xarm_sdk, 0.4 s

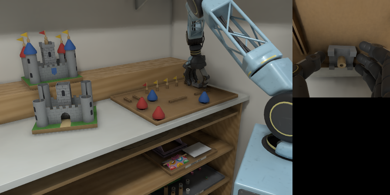R 549 -644 36, -7 -20 -98, 89 -46 2, 71, tips 0 -48 176, 30 47 178, 0 46 178, -30 46 178. Camera 115 728 455, 47 -81 -34, -87 -50 -2
arm.set_servo_cartesian([548.9, -644.1, 35.8, 178.5, 12.0, 62.1])
arm.set_gripper_position(395)
arm.move_thumb(0.0, -48.1, 175.9)
arm.move_index(30.3, 47.4, 178.1)
arm.move_middle(0.0, 46.0, 178.2)
arm.move_ring(-30.3, 46.1, 178.1)

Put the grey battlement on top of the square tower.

arm.set_servo_cartesian([549.1, -644.1, 36.0, 178.5, 12.0, 62.1])
arm.set_gripper_position(287)
arm.move_thumb(0.0, -39.4, 175.9)
arm.move_index(30.3, 35.5, 178.1)
arm.move_middle(0.0, 37.3, 178.2)
arm.move_ring(-30.3, 37.2, 178.1)
